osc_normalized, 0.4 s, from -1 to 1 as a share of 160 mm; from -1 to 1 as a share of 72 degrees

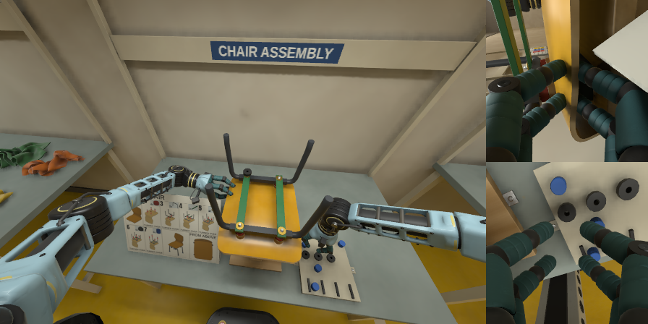R 386 -243 856, -1 -1 -100, -39 -92 1, 22, tips 19 -19 131, 19 19 131, -19 19 131, -19 -19 131. L 512 88 979, -11 -98 -17, 10 16 -98, 1, tips 18 10 130, 19 -7 130, -19 -7 131, -19 11 130. Base. Camera 137 7 1503, 72 6 -70, 8 -100 0

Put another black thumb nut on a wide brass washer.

[-0.009, -0.002, -0.297, -0.004, 0.002, 0.077, 0.60, 0.000, 0.000, 0.000, 0.000, 0.000, 0.000, 0.000, 0.000, 0.000, 0.000, 0.000, 0.000, 0.000, 0.000, 0.000, 0.000, 0.000, 0.000, 1.00, 0.000, 0.000, 0.000, 0.000, 0.000, 0.000, 0.000, 0.000, 0.000, 0.000, 0.000, 0.000, 0.000, 0.000, 0.000]
